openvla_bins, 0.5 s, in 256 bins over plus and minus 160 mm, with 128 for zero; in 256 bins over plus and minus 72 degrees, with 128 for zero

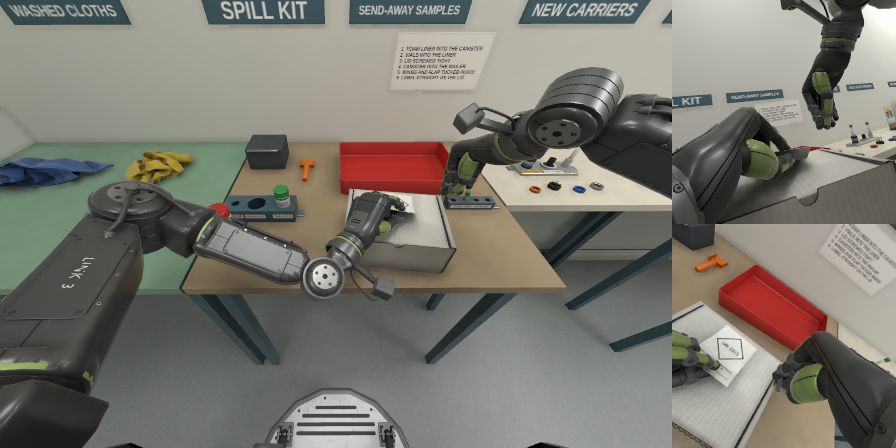R 230 -69 472, -10 69 71, -1 -72 70, 0, tips 14 40 124, 22 49 125, 4 50 125, -12 51 122, -27 53 109. L 132 -27 479, 71 -10 69, -6 98 21, 0, tips 17 -41 124, 17 -52 125, 6 -45 62, -10 -43 56, -22 -42 50. Base. Head 0 46. Camera 1260, 0 -69 -72

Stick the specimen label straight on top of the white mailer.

128 128 128 128 128 128 0 128 128 128 128 128 128 128 128 128 128 128 128 128 128 128 128 131 129 128 128 128 0 128 128 128 128 128 128 128 128 128 128 128 128 128 128 128 128 128 128 128 128
